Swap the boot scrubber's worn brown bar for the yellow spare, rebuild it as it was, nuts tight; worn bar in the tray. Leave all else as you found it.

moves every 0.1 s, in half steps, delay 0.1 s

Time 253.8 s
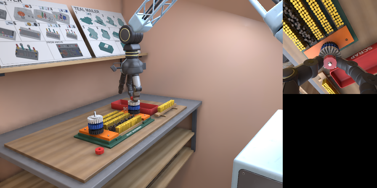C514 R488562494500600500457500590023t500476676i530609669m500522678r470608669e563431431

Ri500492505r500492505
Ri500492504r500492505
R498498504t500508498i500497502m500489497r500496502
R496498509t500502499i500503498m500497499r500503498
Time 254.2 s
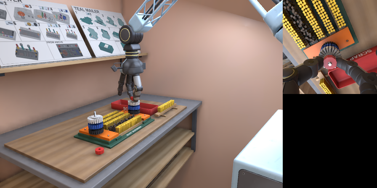C514 R488562494500600500456500590023t500476676i530601674m500522678r470600674e563431432

R497498521t500500499i500506497m500501500r500506497
R508498532t500501499r500505497
R516500542t500503499i500502499m500503500
R512500551m500503500
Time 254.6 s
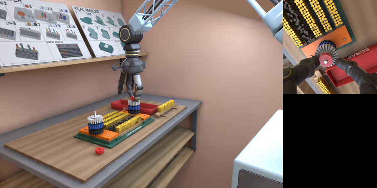C514 R489562497500600500456500590032t500466677i530606671m500522677r470604672e563432433

R494502552t500506498m500505500
R470500543t500505498i500507495m500505501r500508495
R456500524t500503498i500512492r500514491e478530521
R449500501i500513491r500514490e475520511
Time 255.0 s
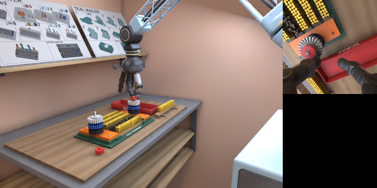C514 R487562507500600500456500590034t500470676i530609669m500527678r470609669e562437438

R454502480t500500499i500511491m500502500r500511491
R471500463t500499500r500507494
R492498455t500497501i500505496m500501500r500505496
R513498456
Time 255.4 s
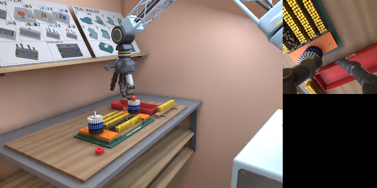C514 R478562502500600500456500590033t500473674i530622659m500529678r470623659e558439438

R532500464t500494501r500501499
R545500483t500493502i500501499
R554500502t500492502
R550500525t500496501
